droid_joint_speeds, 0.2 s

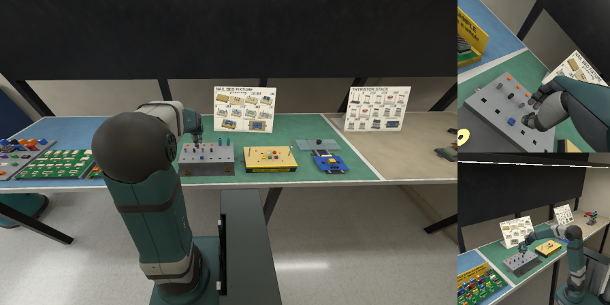R joints 90 6 114 22 0, 77 -513 150, 0 0 -100, 1 -100 0, 24, tips 15 27 124, 21 67 126, 4 66 125. Torso joints 609. Base. Head -92 43. Camera -62 90 648, -2 -73 -68, -100 3 0

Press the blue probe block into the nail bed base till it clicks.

[0.00, 0.00, 0.00, 0.00, 0.00, 0.74, 0.000, 0.000, 0.000, 0.000, 0.000, 0.000, 0.000, 0.000, 0.000, 0.000, -0.002, 0.000, 0.00, 0.00, 0.00]
